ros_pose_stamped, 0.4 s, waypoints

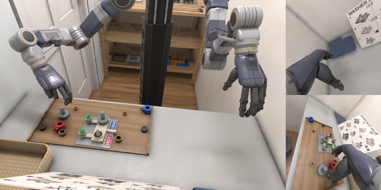R 353 -488 124, 0 1 -100, 74 67 1, 64, tips 15 7 124, 24 87 126, 6 86 125, -10 40 66, -22 39 59. L 582 80 257, 2 -1 -100, -100 2 -2, 96, tips 15 12 123, 21 -106 124, 4 -106 125, -13 -107 122, -28 -104 102. Base. Camera 965 -286 657, -73 15 -67, 17 99 4
right_pose: {position: {x: 0.3527, y: -0.4881, z: 0.1243}, orientation: {x: 0.404, y: 0.915, z: 0.004, w: 0.000}}
right_gripper: {position: 0.0642}
right_thumb: {thumb_x: 0.0149, thumb_y: 0.0073, thumb_z: 0.1243}
right_index: {index_x: 0.0242, index_y: 0.0866, index_z: 0.1257}
right_middle: {middle_x: 0.0060, middle_y: 0.0864, middle_z: 0.1253}
right_ring: {ring_x: -0.0100, ring_y: 0.0405, ring_z: 0.0657}
right_little: {little_x: -0.0216, little_y: 0.0390, little_z: 0.0593}
left_pose: {position: {x: 0.5820, y: 0.0801, z: 0.2565}, orientation: {x: -0.699, y: 0.715, z: -0.010, w: 0.000}}
left_gripper: {position: 0.0960}
left_thumb: {thumb_x: 0.0150, thumb_y: 0.0120, thumb_z: 0.1231}
left_index: {index_x: 0.0211, index_y: -0.1057, index_z: 0.1242}
left_middle: {middle_x: 0.0040, middle_y: -0.1062, middle_z: 0.1253}
left_ring: {ring_x: -0.0126, ring_y: -0.1069, ring_z: 0.1215}
left_little: {little_x: -0.0282, little_y: -0.1044, little_z: 0.1022}
base: {forward: 0.0000, left: 0.0000, turn_left: 0.000}

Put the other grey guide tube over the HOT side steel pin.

right_pose: {position: {x: 0.3522, y: -0.5006, z: 0.0856}, orientation: {x: 0.172, y: 0.985, z: 0.003, w: 0.003}}
right_gripper: {position: 0.0641}
right_thumb: {thumb_x: 0.0151, thumb_y: 0.0074, thumb_z: 0.1243}
right_index: {index_x: 0.0246, index_y: 0.0868, index_z: 0.1257}
right_middle: {middle_x: 0.0059, middle_y: 0.0859, middle_z: 0.1252}
right_ring: {ring_x: -0.0101, ring_y: 0.0404, ring_z: 0.0657}
right_little: {little_x: -0.0214, little_y: 0.0389, little_z: 0.0595}
left_pose: {position: {x: 0.5820, y: 0.0805, z: 0.2565}, orientation: {x: -0.699, y: 0.715, z: -0.010, w: 0.000}}
base: {forward: -0.0001, left: -0.0001, turn_left: 0.000}
